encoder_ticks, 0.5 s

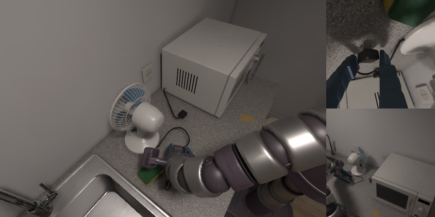R joints -65 29 9 10 133 -23 -45, 578 339 51, 42 -53 -74, 87 47 16, 52. Torso joints 390. Camera 398 653 737, 39 -53 -76, -81 -59 0
1305,2374,2151,2159,3567,1782,1536,52,390

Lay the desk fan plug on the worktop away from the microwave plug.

1312,2379,2145,2153,3572,1781,1524,68,390
